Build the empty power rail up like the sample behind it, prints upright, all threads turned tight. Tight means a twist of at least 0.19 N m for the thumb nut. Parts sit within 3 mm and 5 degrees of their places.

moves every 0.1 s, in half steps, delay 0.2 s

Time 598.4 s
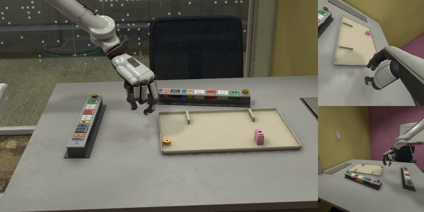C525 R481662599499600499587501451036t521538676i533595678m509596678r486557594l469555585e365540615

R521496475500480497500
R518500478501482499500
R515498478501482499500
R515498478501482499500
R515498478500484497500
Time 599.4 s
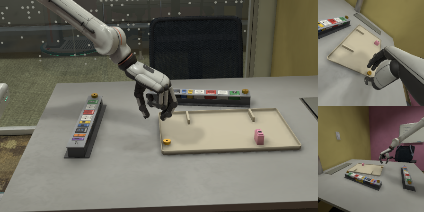C525 R492662585499600500600501490036t521538676i533595678m509596678r486557594l469555585e372546604

R530518461500474497500
R522532468500478497500
R515542481501484499500
R507542490501490499500
R500534497
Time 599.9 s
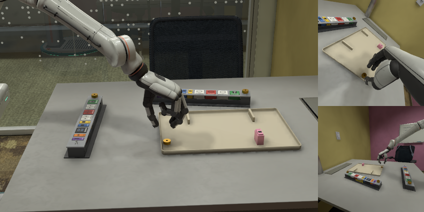C525 R500667576500600500599500513036t521538676i533595678m509596678r486557594l469555585e380555596

R497518500499500499500
hold
hold
hold
hold
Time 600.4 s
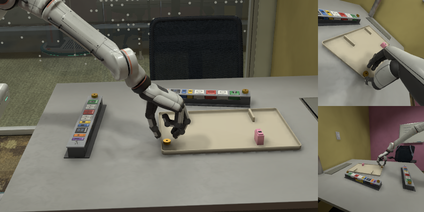C525 R501675575500600500599500517036t521538676i533595678m509596678r486557594l469555585e384559594

hold
R498498504
hold
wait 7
R499508501
R499520501
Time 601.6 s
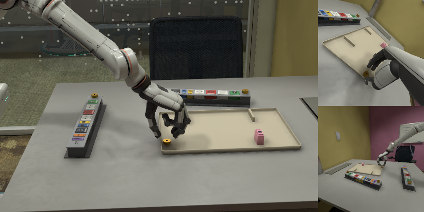C525 R501675576500600500599500517036t521538676i533595678m509596678r486557594l469555585e384559594

R499526501
R499522501
R499516501
R497512500
hold
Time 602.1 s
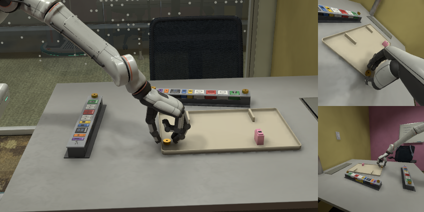C525 R501680576500600500599500517036t521538676i533595678m509596678r486557594l469555585e386561594

hold
hold
Rt500499501i500494500m500495500
Rt500499500
Ri500494500m500494500
Ri500494500m500494500
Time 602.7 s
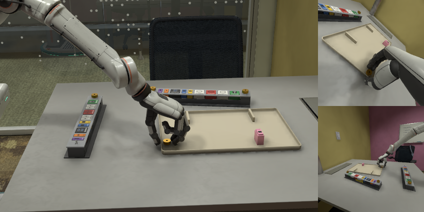C525 R501682576500600500599500517035t521536677i533592678m508593678r486557594l469555585e386562594

Ri500494500m500495500
Ri500493499m500494499
Ri500493499m500494499
Ri500494500
Ri500496500m500496500
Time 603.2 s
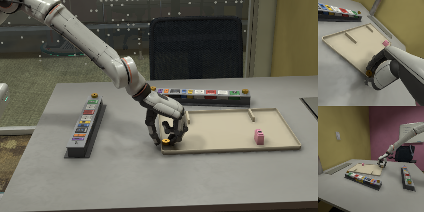C525 R501682576500600500599500517026t521536676i533582678m508584678r486557594l469555585e386562594

R499498501i500495500m500496500
Rt501506499i500498499m500499499r500500499l501500499
Rt501512498i499496498m500498498r500500496l501501497
Rt502516497i498495497m500496497l501501496
Rt501514497r500500496l501501496
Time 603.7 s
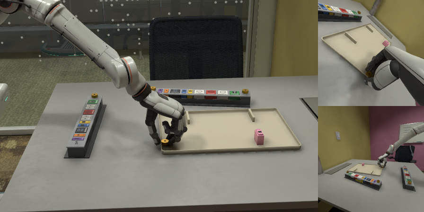C525 R501682576500600500599500517021t521537676i534577678m509580677r486557593l470555584e386562594

Rt501514497i498492498m500494498r500500496l501501496
Rr500500496
Rr500501496l500501497
Rt500514497r499501496l500501497
Rr499501496l500501497
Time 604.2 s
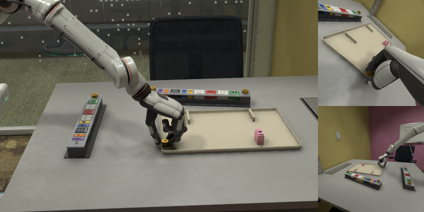C525 R501682576500600500599500517018t522539676i533577678m509580677r486557586l470557578e386562594

R497488500i499493497r499501496l500501497
R497470500
R500446500499502499500r500502498l500501498
R497426500
R482422495500510500500r500502499
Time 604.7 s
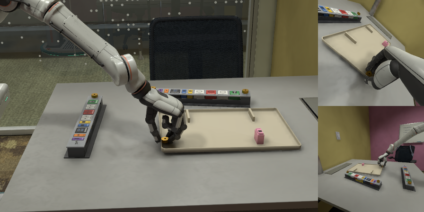C525 R501678576500600500599500517018t522539677i534577678m509580677r486558581l469559574e385561594

R454426483501526501500r499502499
R446446474500534503500
R456470470499536501500
R469490469499536501500
R473498471500534503500
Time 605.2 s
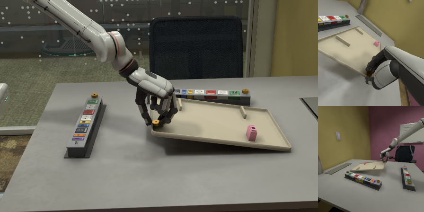C525 R492661572501600500600499496018t519539676i534577678m509580678r485561580l469560573e374548598

R471496475499530501500t504514497
R464498479499528501500
R455496484499526501500r501501499l500500499
R444496487497524503500
R437496491497522503500t505515496
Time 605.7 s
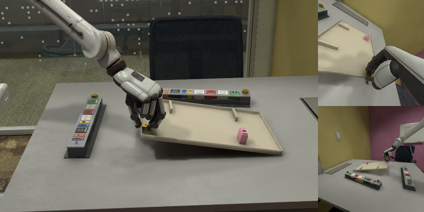C525 R484661565501600500594499467019t519539677i534578678m509581678r485561580l469560573e367543600

R431498493499522501500
R421498497500524503500
R414496498500524503500i497491497
R405496501500524503500r499500500
R398498502500526503500t504515497
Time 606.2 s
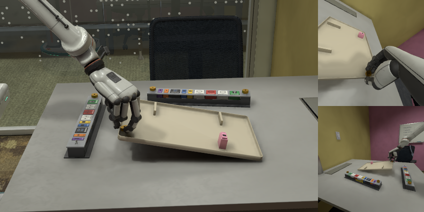C525 R465661563501600500585499447020t520538677i535579679m509580678r486562579l468560572e356536604

R392502499500526503500t502513497i498491497m500494498
R395510496500526503500
R407516496500524503500t498492503i502504502m500503503r500496515l502496513
R427522494501520504500t498496503i502503502m500500503
R451526494500514506500t499498503
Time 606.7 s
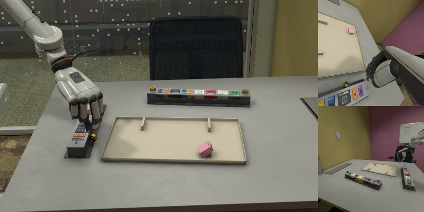C525 R438661563502600499570498429000t523553673i532570676m509573675r486561579l468559572e338529609

R473528498t500504501
R492518500500502503500t500506500
Rt500507500
Rt500506500
R500498500500500500500t500505500
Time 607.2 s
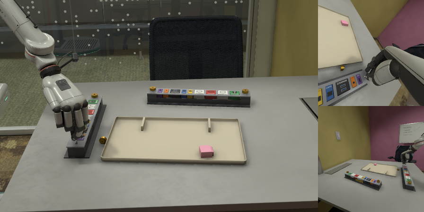C525 R429666562500600499564499423000t521552677i534573678m509573678r486558594l470555585e335529610

R499494501t500502499i500499500m500499499
R499484501t500507497i499496499m500496498r500500497l500500498
R497476500t501512496i498494498m500494497r500500496l501500496
R499472499t501513496i498494498r500500496
R500478500t500504499i499498499m500499499r500500496l502501496
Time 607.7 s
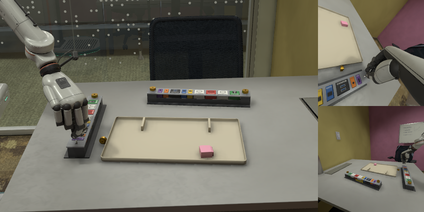C525 R429664562500600499564499423000t521558676i534572678m509572677r486558592l470556583e334529611

Rt500501500i500499500m499500500r500500496l501501496
Rr500501496
Rm500499500r500501497l499501498
hold
Rr500501500
Rl501500501
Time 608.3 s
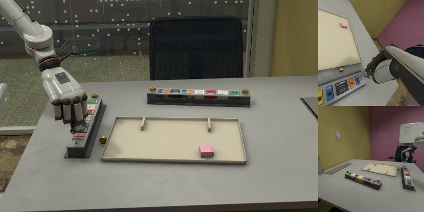C525 R429661562500600499564500423000t521558676i534572678m509573678r486558585l470557577e331528612

R499500499
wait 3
Rt500499500i500504501m500498498
Rt499482503i502518504m498489487r499500501
Rt500467505i500546505m497481463r499499503l500499502
Rt498447502i492561500m499487443r500498504l501498503
Rt502453498i490546496m502502447r500498505l500499506
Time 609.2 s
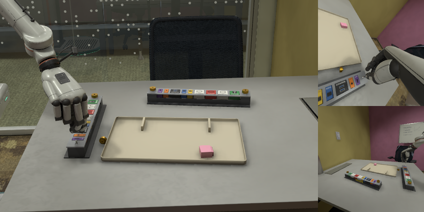C525 R429661562500600499564500423005t521548678i535585681m507564668r486559586l470557578e331528612

Rt501465495i492530493m502508469r500499504
Rt501478495i494514495r500500503l500500503
Rm500502497r500501502
Rl501500501
Ri499500500r500500501
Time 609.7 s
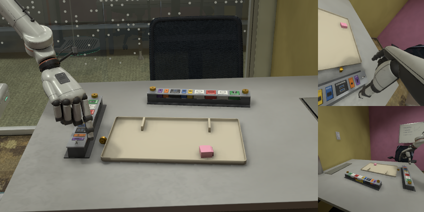C525 R429661562500600499564500423095t522488676i523647676m509561607r486557593l469556584e331528612

hold
R506496500t500510501i500487502
R521490499499496501500t500516501i500482502
R540488499496492504500t500516501i500483501
R559490499494490505500t500513500i500487500
R579494500491486508500t500513500i500487500
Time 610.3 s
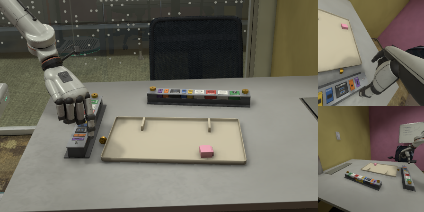C525 R432659561499600499566499424079t522497676i522633678m509562606r486557594l470556585e332528611

R592496499488482511500t500514500i500487500
R603498500487478512500t500513500i500487500
R602498501485474511500t500511500i500488500
R605498501483472511500t500510500i500490500
R603498502480472511500t500509500i500496500
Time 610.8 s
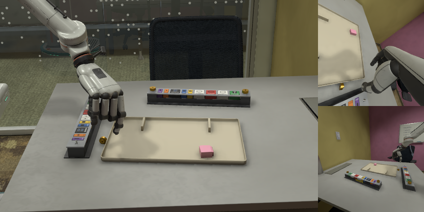C525 R456659561489599488577501436048t522518677i522612678m509562606r486557594l470556585e350533608

R608498501478470509500t500498500
R605498501477468508500t500502500i500494500m500500498r500500499l500500499
R602498501479468506500t500503500i500498500m500499500r499500500l500499500
R605498501477468505500i500498500r500500499l500500499
R602500501476470503500t500510499i500493499m500500497r500501497l500501497
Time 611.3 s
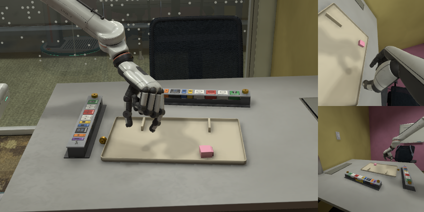C525 R484659560484593466592501460037t522525677i522603678m509562604r486557593l470556584e371545607

R603500502474468502500t500501500i499500500m500501500r500500501l501500500
R600500500477470499500
R600502500479472498500r500500502
R596510498480474499500
R591526498482478498500
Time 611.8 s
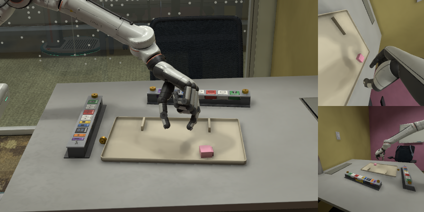C525 R513659559491583444599502487032t522530676i521603678m509562605r486557594l470555584e389561608

R571540497485482495500
R543554499489486494500
R520552498493490495500
R507542499
R501526499
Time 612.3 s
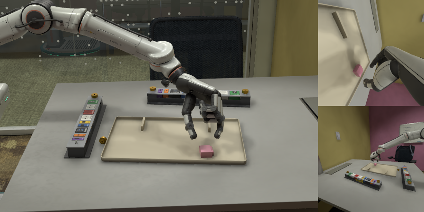C525 R532670558500575433600502502033t522529677i521604678m509562605r486557594l470555585e401582608

R499510499
R497502500
hold
hold
hold
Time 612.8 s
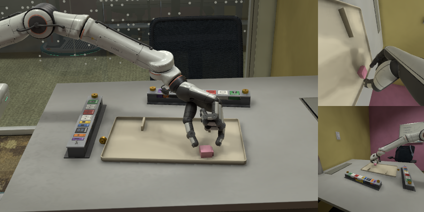C525 R533675558502574433600501504033t522529677i521604678m509562605r486557594l470555585e402586608

hold
R497496500
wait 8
R497510500
R497522500500498500500
R496526498
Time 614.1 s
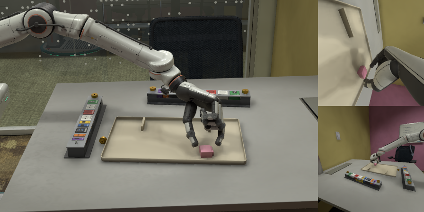C525 R533675558502574433600501504033t522529677i521604678m509562605r486557594l470555585e402586608

R497522497
R499516499500498497500
R499512501
R497504500
hold
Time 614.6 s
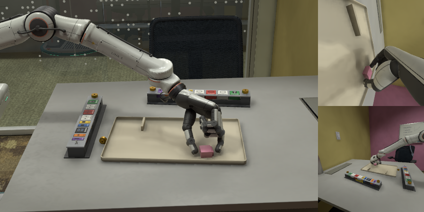C525 R532681558504574433600500506033t522529677i521604678m509562605r486557594l470555585e403588607

Rt500504500i500497500
Rt500506500i500495500
Ri500495500
Rt500505500i500495500
Rt500504500i500495500
Ri500495500
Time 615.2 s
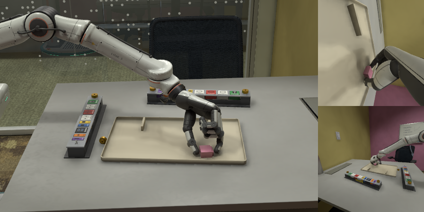C525 R532682558504574433600500506026t522534677i522600678m509562605r486557594l470555585e403588607

Rt499504500i499495500
Rt500504499i500495499r500500499l500500499
Rt500510497i501490497m500500496r500500496l500501497
Rt501515496i502485496l501500496
Rm500500495r500500496l501501496
Rt501515497m500500496r500500496l501501496
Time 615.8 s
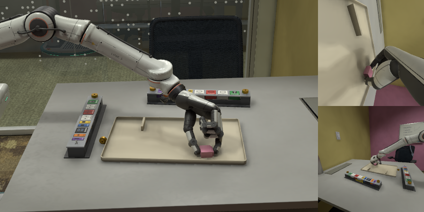C525 R532682558504574433600500506020t522537676i521595678m509562604r486557592l470556583e403588607

Rm500500496r500500496
Rm500500496r500501496l500501497
Rm500500496r500501496l500501497
R499496501m500500496r500501496l500501497
R499480501m500500496r499501496l500501497
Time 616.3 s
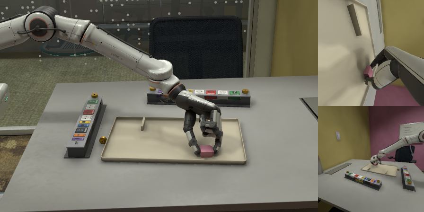C525 R532682558504574433600500506019t522538676i522595678m509562597r486557586l470557577e403588607

R497462500501502499500m500500496l500501497
R486462497511512498500m500501497r499502498l500501498
R476476495523524495500
R469486493530532491500
R466486496536538489500m500501499r500502499
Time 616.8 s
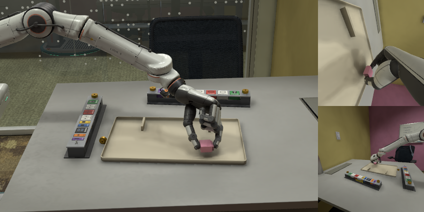C525 R531676558502576435600499502019t522538676i521595678m509563590r486559580l469559573e402585607

R465488497537542490500
R465490500537542490500
R466492502536542489500
R466494502534544490500
R470496503534544493500
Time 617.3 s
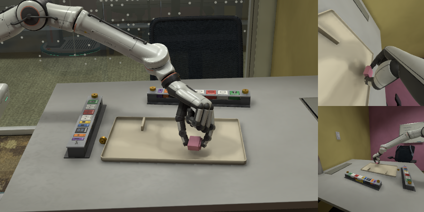C525 R522674559493593465594494465020t522538676i521595678m509564589r486561580l469559572e398577604

R470496506534544493500
R472494505533544491500
R472496505531544493500
R473500506533546494500
R476498506531546496500
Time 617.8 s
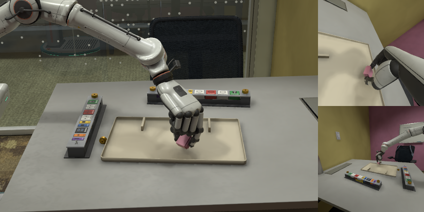C525 R514674561496600500571503429020t522538676i521595678m509564589r486561579l469559572e395572602

R476498506530546494500
R474500508530548494500
R476500506531548496500
R479498506530546497500
R479500506528546498500
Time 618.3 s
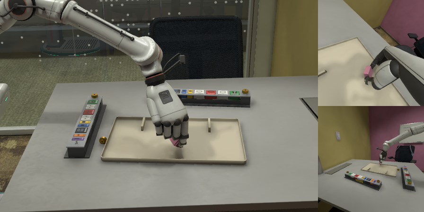C525 R508674565510595528534524409020t522538676i521595678m509564589r486561579l469559572e392569599

R479500506528546498500
R479500506528546498500
R480500508530548500500
R481500506530548500500
R480502505528548501500
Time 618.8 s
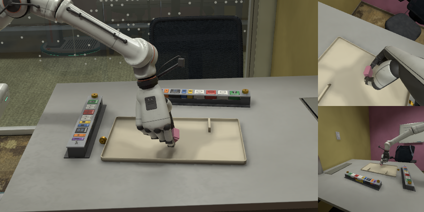C525 R504674568530584545494549413020t522538676i521595678m509564589r486561579l469559572e390566596

R481502506527546502500
R483500508528546504500
R483500505528548504500
R483500505528548504500
R483500508528546504500
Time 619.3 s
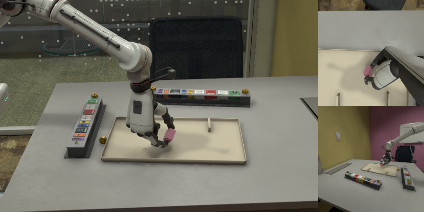C525 R501674570552572546458569441020t522538676i521595678m509564589r486561579l469559572e388564594

R483500508530546505500
R481500506531546507500
R484498506531546507500
R484500506529546508500
R484498506529546508500
